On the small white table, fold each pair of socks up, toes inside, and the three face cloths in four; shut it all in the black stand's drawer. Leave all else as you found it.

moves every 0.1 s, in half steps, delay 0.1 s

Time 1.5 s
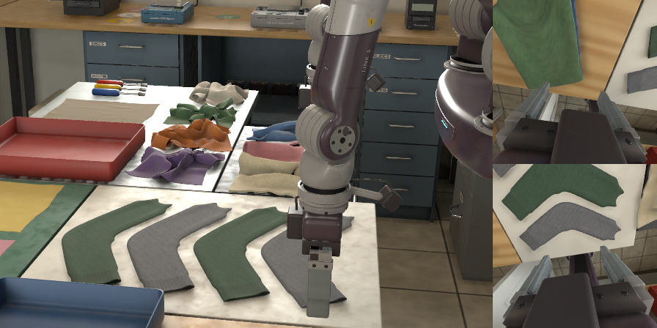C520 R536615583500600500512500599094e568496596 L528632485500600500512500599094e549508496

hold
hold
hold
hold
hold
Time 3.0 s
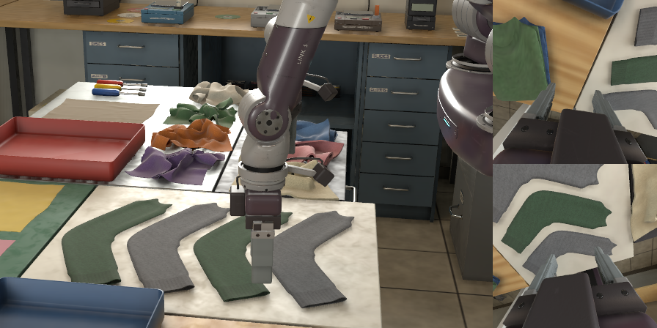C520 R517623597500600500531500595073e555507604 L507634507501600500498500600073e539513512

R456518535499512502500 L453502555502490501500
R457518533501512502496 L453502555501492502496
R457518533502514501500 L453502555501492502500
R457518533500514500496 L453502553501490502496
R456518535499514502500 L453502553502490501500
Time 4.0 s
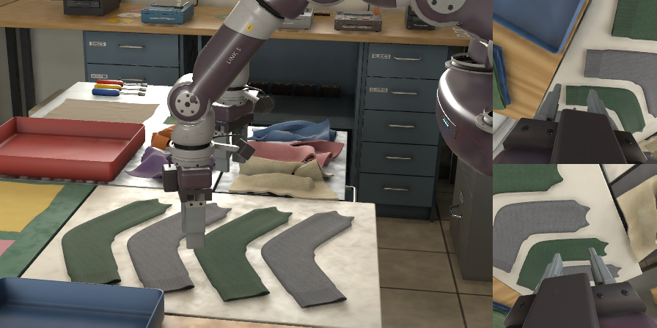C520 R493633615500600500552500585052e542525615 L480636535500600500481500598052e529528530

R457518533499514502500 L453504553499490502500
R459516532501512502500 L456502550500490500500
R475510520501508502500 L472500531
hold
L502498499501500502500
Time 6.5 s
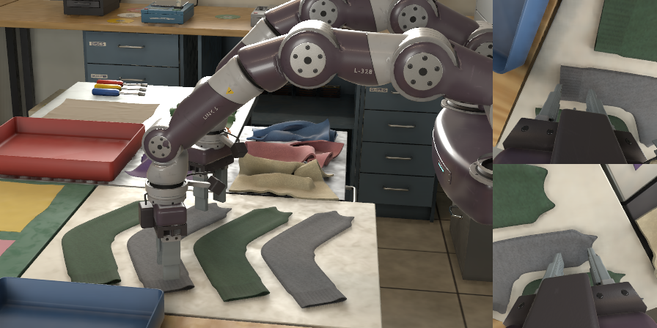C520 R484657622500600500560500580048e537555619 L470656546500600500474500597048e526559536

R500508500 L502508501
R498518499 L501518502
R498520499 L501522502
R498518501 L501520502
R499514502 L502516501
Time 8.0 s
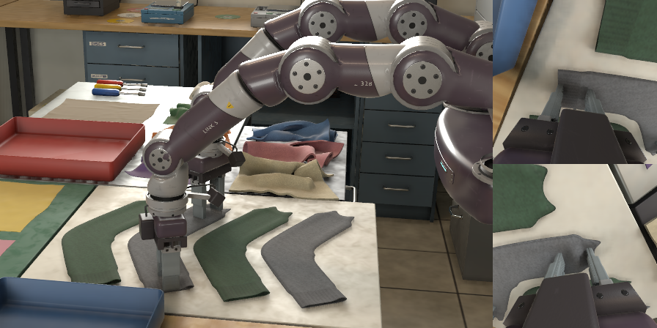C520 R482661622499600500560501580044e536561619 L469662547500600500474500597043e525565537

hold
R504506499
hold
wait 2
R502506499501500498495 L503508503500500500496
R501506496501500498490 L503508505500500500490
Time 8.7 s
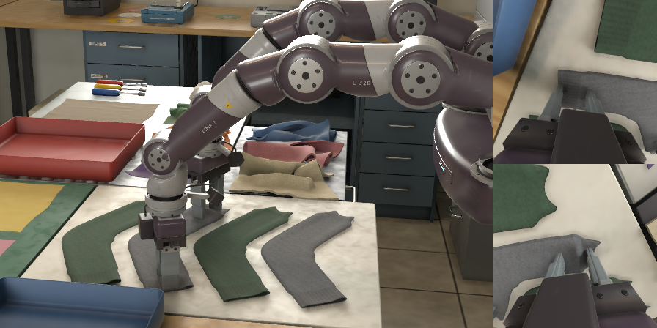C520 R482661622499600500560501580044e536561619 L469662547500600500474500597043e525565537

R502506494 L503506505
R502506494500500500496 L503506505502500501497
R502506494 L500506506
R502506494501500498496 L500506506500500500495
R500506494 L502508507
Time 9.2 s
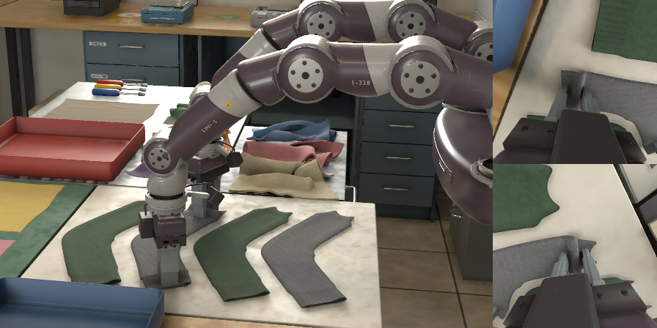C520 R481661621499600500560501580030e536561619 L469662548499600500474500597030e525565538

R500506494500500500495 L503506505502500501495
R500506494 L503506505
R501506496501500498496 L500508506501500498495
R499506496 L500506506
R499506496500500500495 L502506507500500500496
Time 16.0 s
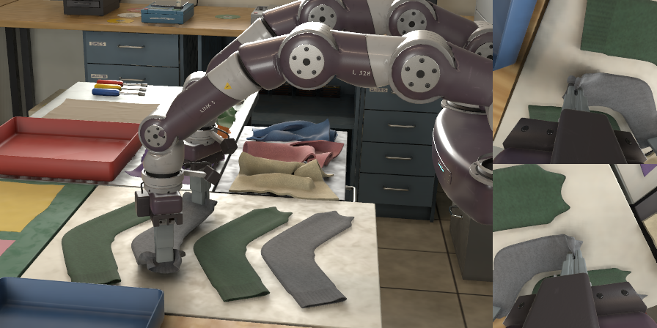C520 R479653619500600500560500580004e537557617 L467653551499600500474500597004e526559539

R506460500 L507458498
R511456499 L509454498
R515452498 L515452498
R520450497 L521450498
R524452497 L526452497
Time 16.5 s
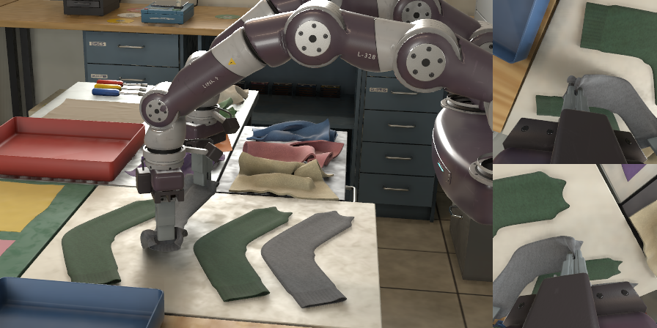C520 R480642619499600500560500580004e539548617 L468642551499600500474499597004e528550538

R528456498 L528458496
R530466496 L528468496
R530476496 L530476496
R530486496 L532484497
R530492496 L533492495
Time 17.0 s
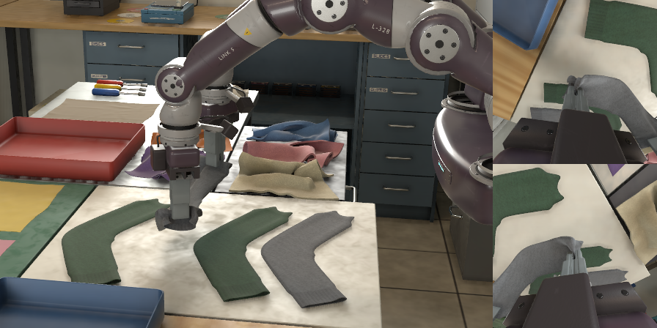C520 R487632618499600500560500580004e545536617 L475632550499600500474499597004e534538538

R535496496 L535496496
R537496496 L537496494
R541494495 L539494495
R543494494 L542496493
R545496495 L543496494
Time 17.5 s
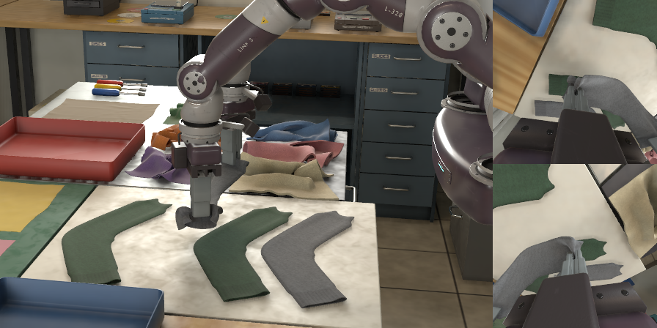C520 R495631617500600500560500580004e549530616 L484631549499600500474499597004e538531537

R547498495 L548498493
R549496496 L550498494
R552496494 L552498494
R554498493 L554496493
R556498494 L557498492499500498500
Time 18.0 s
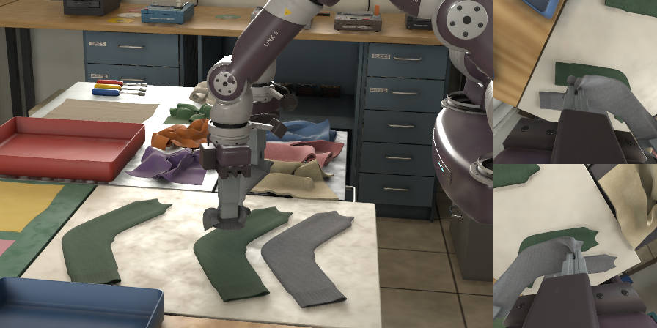C520 R507631616499600500560500580004e556523616 L496631548499600500474499597004e544524536

R558498494 L559498492
R556498494 L556498494
R538498497 L537498496
R515498498
hold
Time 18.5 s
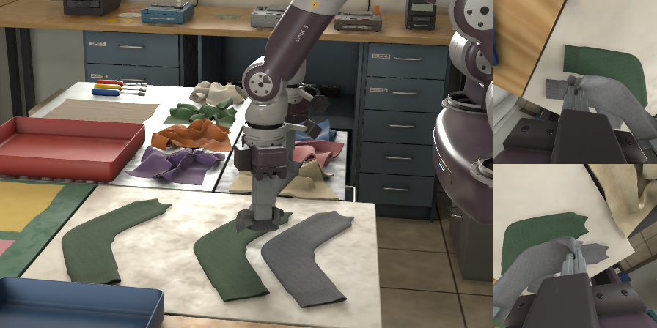C520 R521630614499600500560500580004e562517615 L509631546499600500474500597004e551518536

hold
hold
hold
hold
hold
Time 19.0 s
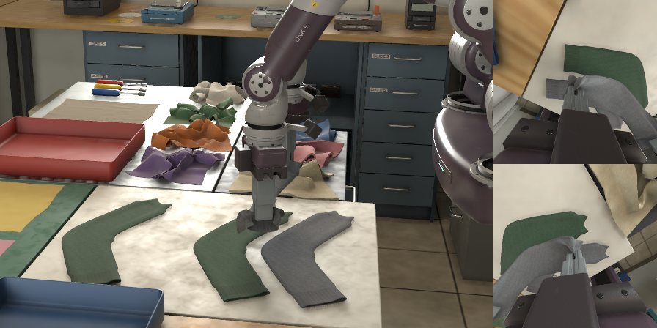C520 R521631614500600500560500580004e562518615 L509631546500600500474500597004e551518536

hold
hold
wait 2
R511500499 L511500497
R520502497 L521504498
R526506497 L526506497
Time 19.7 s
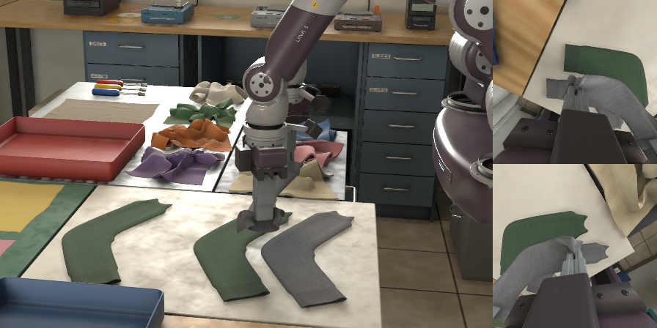C520 R521631614500600500560500580004e563517615 L510631546500600500474500597004e551518536

R528508498 L526510497
R528510498 L526514495
R528514496 L528516496
R528516496 L528516496
R528516496 L530518496
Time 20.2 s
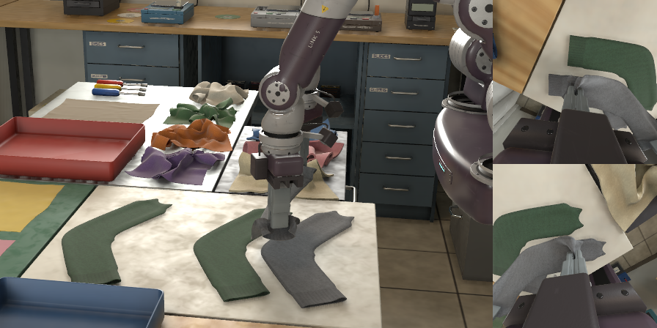C520 R528634613500600500560500580004e564517614 L516634545500600500474500597004e552518536

R532520497 L530522496
R534526498 L535526496
R534530498 L533528495
R532532497 L533532495
R530536496 L530536496
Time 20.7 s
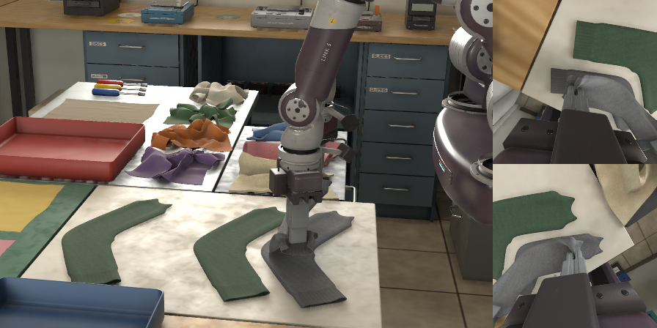C520 R536640612500600500560500580004e563519613 L524641544500600500474500597004e552520537

R526538495 L528538498
R524538497 L521538498
R520536497e492516500 L518538497e474526509
R513534500500500500500e476526497 L513534498e484514506
R508532500e482516499 L509532498e479526506
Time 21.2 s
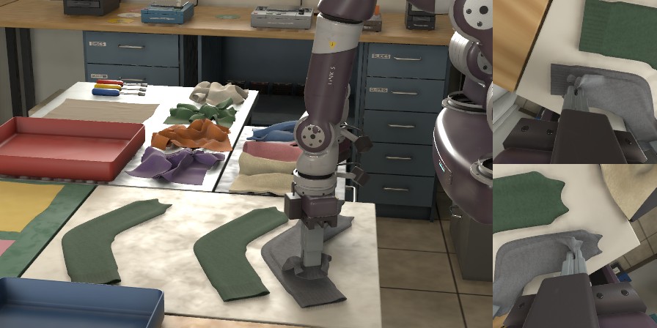C520 R542650611500600500560500580004e559526612 L530651543500600500474500597004e547526539

R508528500e480526498 L507530498e488516505
R506526500e488524499 L507526498e486524504
R504522499 L504522499
R504518499 L504520499
R502510499 L502510501
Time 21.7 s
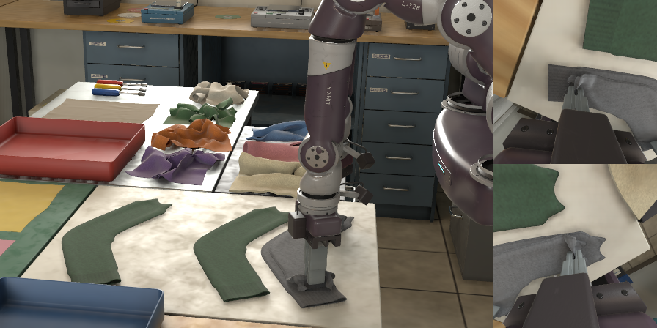C520 R543658611500600500560500580004e555532612 L532659543500600500474500597004e543533540

hold
hold
hold
R502500501
hold
R505500504500500500512 L503500497500500500512
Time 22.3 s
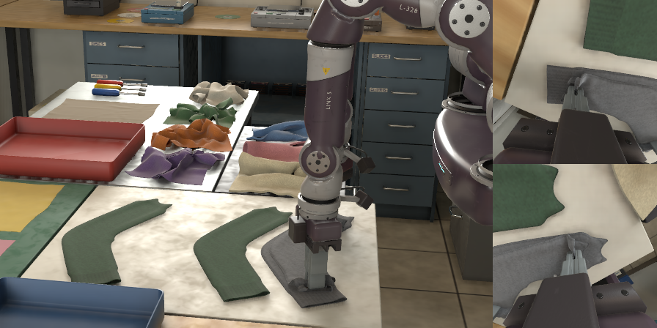C520 R543660611500600500560500580004e554534612 L532660543500600500474500597004e542534540

R510498509 L506500487
R514498515500500500516e511500514 L506500481499500502517e497500491
R514500517e511502514 L506500481e496500486
R511500514500500500516 L507500483500500500516e500502487
R508498509e501500504 L505498489e503500490
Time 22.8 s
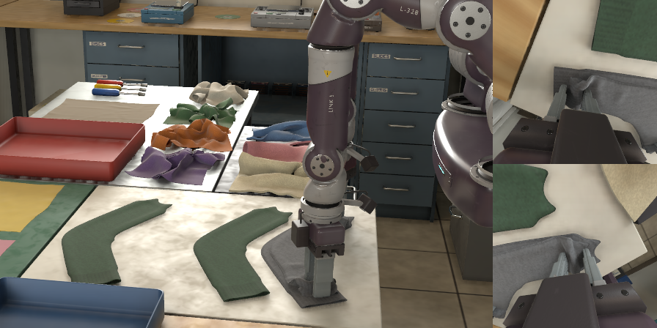C520 R546660614500600500560500580046e555534614 L533661539499600500474500597046e542534538

R505498504 L502498492e502500494
Le499500498
R502500501 L502500499
hold
hold
hold
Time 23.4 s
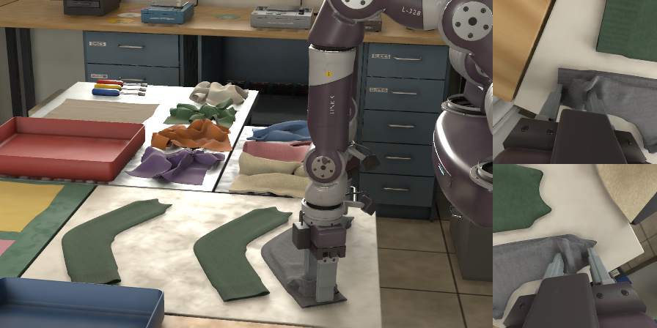C520 R547660615500600500560500580048e556534615 L533661538500600500474500597048e542534536

hold
R502498501
L502498499
hold
R502498499
L502498501
hold
R502492501 L502492501
R502474501 L502476501
R500460500 L502462501
R500458500 L500458500
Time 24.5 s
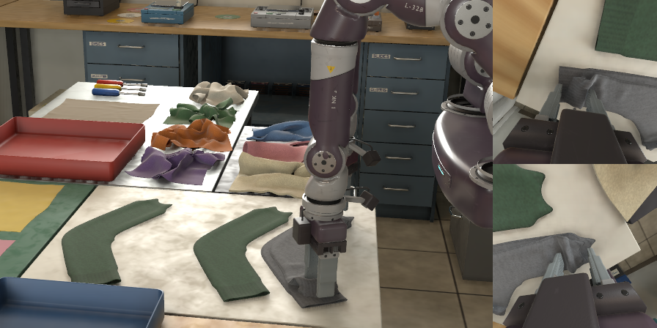C520 R547657615500600500560500580048e557532615 L533658538500600500474500597048e543532536

R498464501 L498462499
R496468501 L494468500
R491474502 L491474502
R483482501e496486501 L482478503e509490498
R468484503 L469482506e503494497
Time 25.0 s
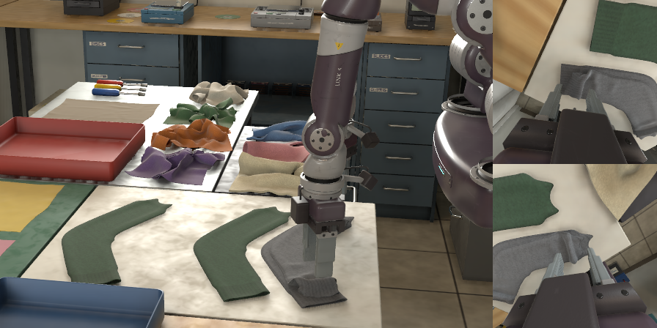C520 R545648616500600500560500580048e562524615 L532649538500600500474500597048e549524535

R450488506 L452486507e494500498
R433488507 L437486509499500502500e487508500
R421488508501500502500 L424486511e480512503
R412490509 L415486512e474518503
R405490510501500502500 L407488512499500502500e470526504
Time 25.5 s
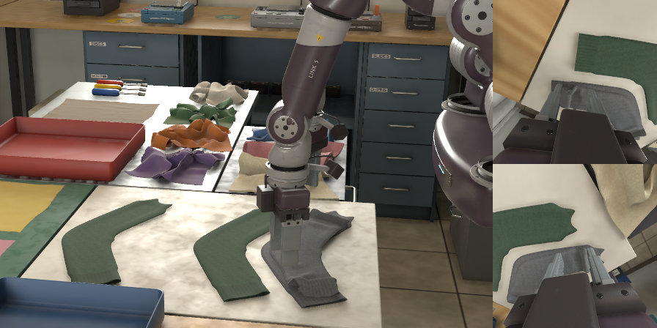C520 R529645617500600500560500580048e558524616 L516646541499600500474500597048e547525535

R401490510501500502500 L404490514e470530504
R401492510 L406492514501500504500e467536505
R407494510501500504500 L411492513e467536505
R416496509503500505500 L419494512499500504500
R424498509 L426496510498500506500
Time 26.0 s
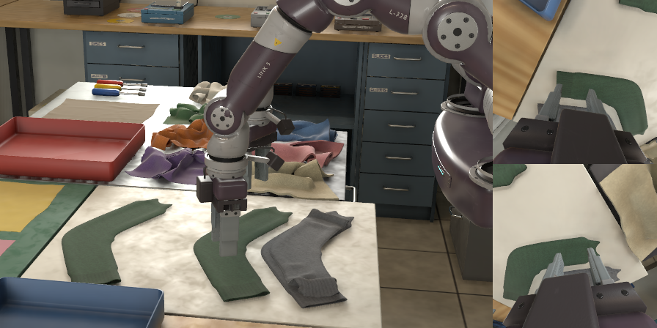C520 R503643620499600501560500580048e550532618 L491644544498600499474500597048e539533535

R431500507503500505500 L433498509
R438502507502500507500 L439500509500500506500
R440502505504500507500 L441504510500500508500
R444504506506500508500 L441504508499500512500
R444508506505500510500 L441506508497500512500
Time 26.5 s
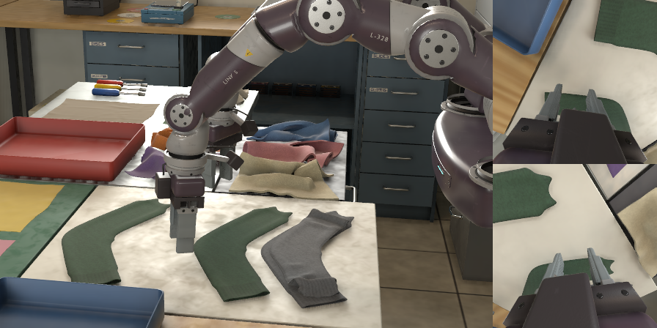C520 R485644622495600504560500580048e543542618 L474644546494600498474500597048e532543537

R444510506507500510500 L443508508496500513500
R444512506507500510500 L445512509497500516500
R446514505509500513500 L445514509497500516500
R448516506508500515500 L446514507497500518500
R448516506510498515500 L446516507494500519500
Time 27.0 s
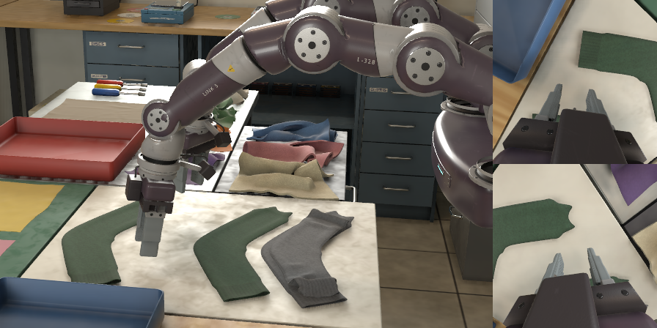C520 R470647624486599511560500580048e538553617 L458647548482598495474500597048e528554539

R450518506510500515500 L450518508494500519500
R453520505512500516500 L450520506496500520500
R455522505512500516500 L452520507496500522500
R457522504511498518500 L455522505495500524500
R459524505511500518500 L457524506493500523500
